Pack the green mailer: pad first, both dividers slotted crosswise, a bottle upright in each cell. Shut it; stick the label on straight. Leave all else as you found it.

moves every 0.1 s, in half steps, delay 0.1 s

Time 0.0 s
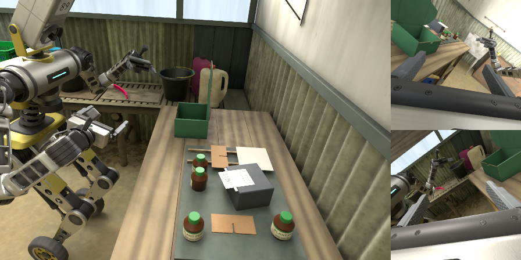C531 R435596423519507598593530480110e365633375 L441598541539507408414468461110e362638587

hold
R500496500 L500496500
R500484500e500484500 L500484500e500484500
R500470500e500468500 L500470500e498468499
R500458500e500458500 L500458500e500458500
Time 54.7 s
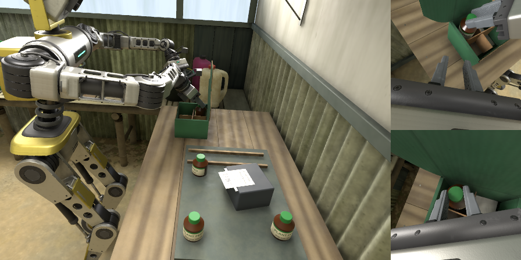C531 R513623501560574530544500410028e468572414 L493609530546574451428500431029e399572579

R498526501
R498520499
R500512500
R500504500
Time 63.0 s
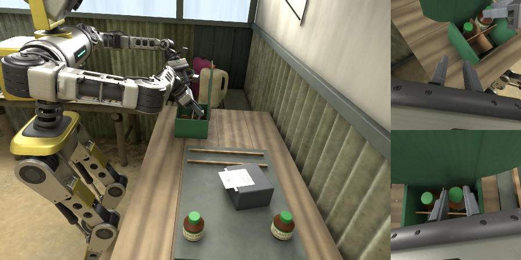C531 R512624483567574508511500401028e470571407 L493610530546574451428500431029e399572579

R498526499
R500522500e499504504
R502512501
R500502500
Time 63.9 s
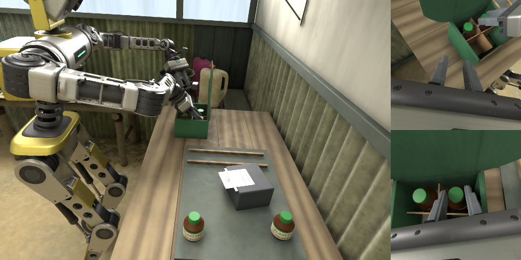C531 R512628483567574508512500401038e469573408 L493609530546574451428500431029e399572579

hold
R486474498
R473448494
R467426486499504502500
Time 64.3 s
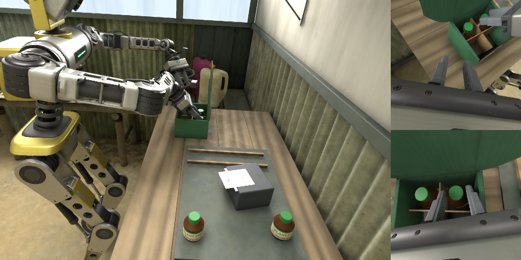C531 R509622482567574508512500401038e470570406 L493609530546574451428500431029e399572579

R471418471499506502500
R488436434499510502500
R503460397501512504503
R511480378501512504500
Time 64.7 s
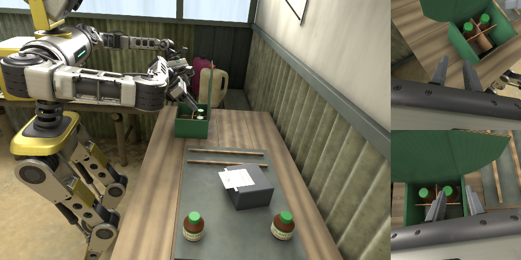C531 R506608465565576503504501400041e472564394 L493610530546574451428500431029e399572579

R510492372499512504500
R510498372499510504500e477490385
R509502371499508504500e467490386
R508506373499508502500e456492387
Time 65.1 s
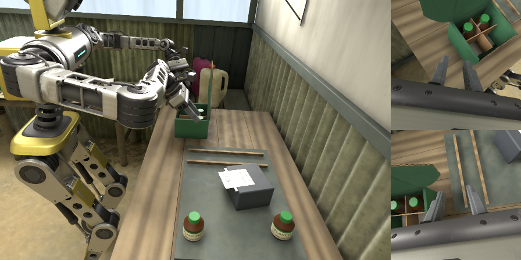C531 R508608436564577498497500400041e467562369 L493609530546574451428500431029e399572579

R506508374499508502500e446494392
R504508374499508502500e436494398
R504510374499508502500e427492401
R502510373499508502500
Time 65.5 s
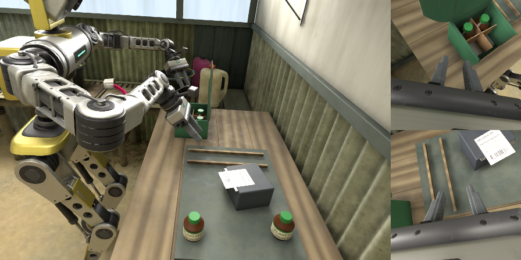C531 R508610408563578495491501400041e453560346 L493610530546574451428500431029e399572579

R500510373499508504503
R497512374499508504500
R493514375501508502500
R487514373501508502500
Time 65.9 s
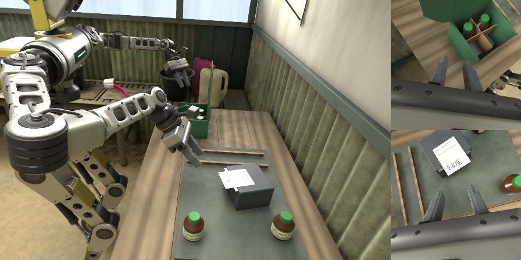C531 R507612380560579492485501401044e433560330 L493609530546574451428500431029e399572579

R482514376499508502500
R473512392499510502500
R467510413499510504500
R466506438499510504500
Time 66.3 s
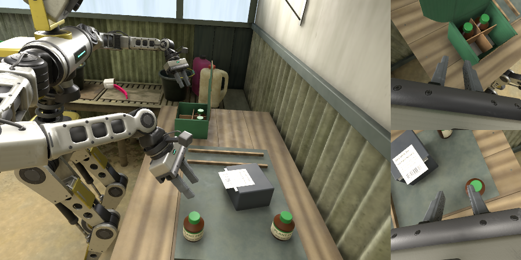C531 R502615360558580488480500402044e414558323 L493609530546574451428500431029e399572579

R468506459499508502500
R481504480
R493500494500502500500
hold
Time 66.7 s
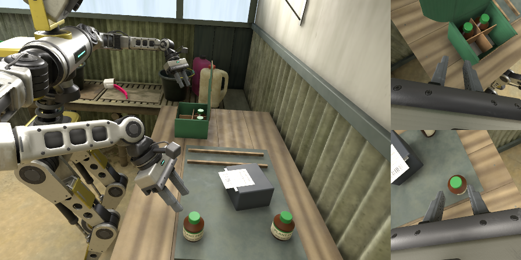C531 R497615354557581486476500403044e408557322 L493609530546574451428500431029e399572579

hold
R513518498
R526536495500500500497
R527540493
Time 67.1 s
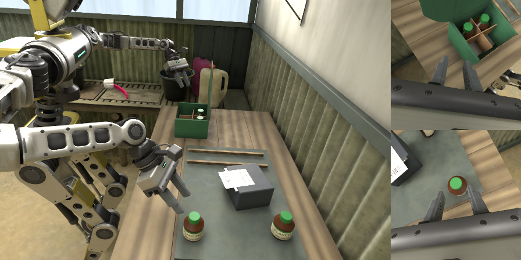C531 R501620354557581486476500403041e411557322 L493610530546574451428500431029e399572579

R523532494
R518524495
R514522496
R513518498
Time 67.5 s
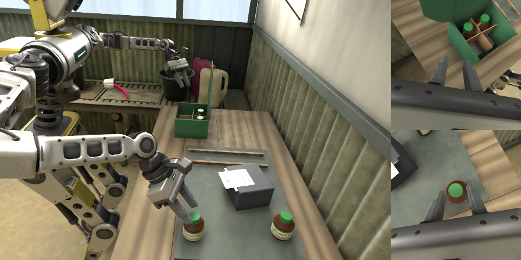C531 R505626353557581486476500403041e415559323 L493609530546574451428500431029e399572579

R511516497
R506510500
R502504501
hold
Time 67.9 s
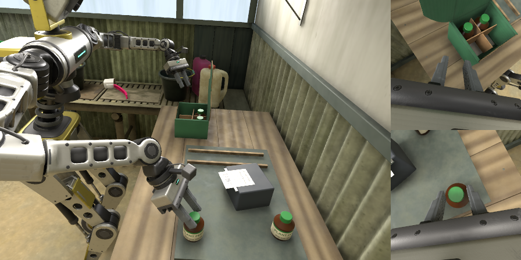C531 R506628353557581486476500403041e417560324 L493609530546574451428500431029e399572579

R500500500500500500483
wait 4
R500500500500500500495
hold
hold
R499474502
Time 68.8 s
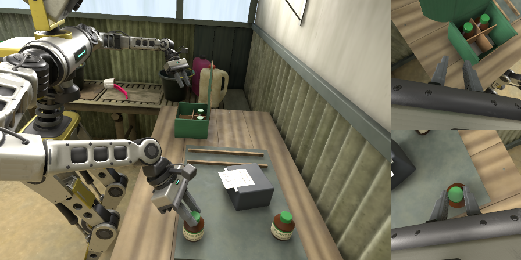C531 R506628353557581486476500403028e417560324 L493609530546574451428500431029e399572579

R499450512500498500500
R496454551500490500500e508490500
R494470590500484500500e531494507
R494478613500482500500
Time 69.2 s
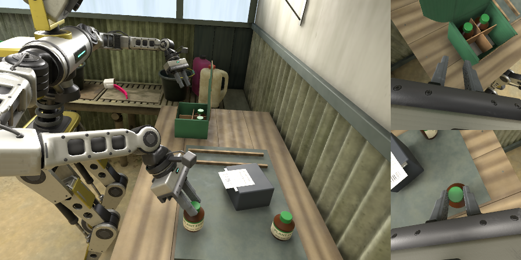C531 R505619363558581490482500402028e419558324 L493609530546574451428500431029e399572579

R492480621500484500500
R491480622500484500500
R491480622500484500500
R492478621500486500500e582500547
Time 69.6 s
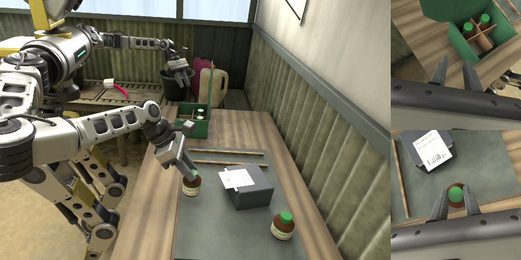C531 R503615390559581497495500400028e434560331 L493610530546574451428500431029e399572579

R492476621500488500500
R492476621500488500500
R491478622502488501500
R492478621502488499500e575496587
